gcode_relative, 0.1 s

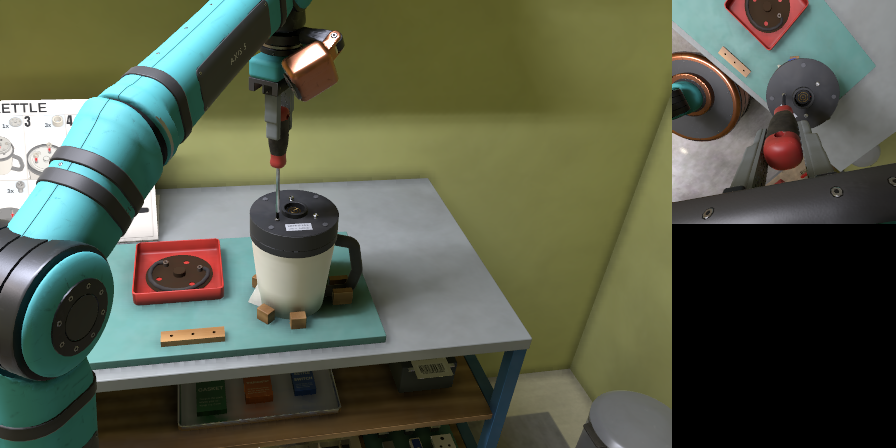R 379 -473 388, 0 -1 -100, 54 -84 0, 31. Base. Camera -412 10 811, 67 -51 -54, -57 -82 7

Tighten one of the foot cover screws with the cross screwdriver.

G91 G1 X0.4 Y-0.1 Z-0.1 A0.0 B0.0 C-10.6 S21.6
